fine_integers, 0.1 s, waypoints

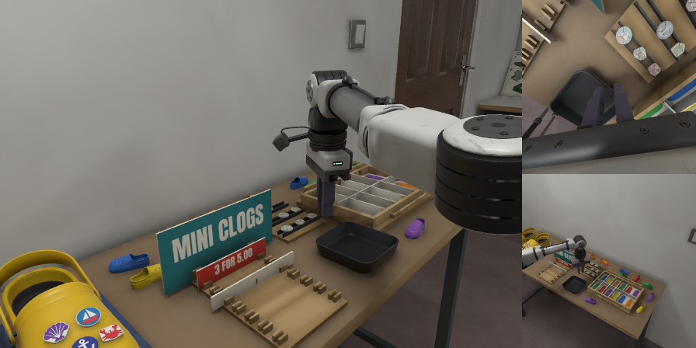R 804 -161 76, 0 0 -100, 57 -82 0, 16. Base. Camera 632 492 385, 40 -85 -33, -91 -41 -3
80392,-16131,7648,-29983,-9312,-74,1611,0,0,0

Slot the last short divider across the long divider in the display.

81647,-13044,7644,-29486,-10851,-104,1611,0,0,0
